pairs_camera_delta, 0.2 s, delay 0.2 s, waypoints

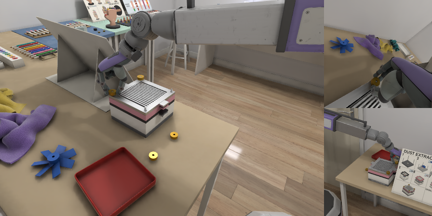R -162 -58 650, -3 82 58, -100 -6 3, 20, tips 15 29 121, 24 65 123, 5 64 123, -8 29 65, -17 31 56. Base. Camera 1216, 5 -81 -58

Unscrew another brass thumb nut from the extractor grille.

rotation rx=-1.5 ry=+38.1 rz=+27.4 grip=+11 thumb thumb_x=+0 thumb_y=-5 thumb_z=+0 index index_x=+0 index_y=+6 index_z=+0 middle middle_x=+1 middle_y=+6 middle_z=+0 ring ring_x=-1 ring_y=+1 ring_z=+5 little little_x=-1 little_y=+0 little_z=+5 | base forward=+0 left=+0 turn_left=+0.0
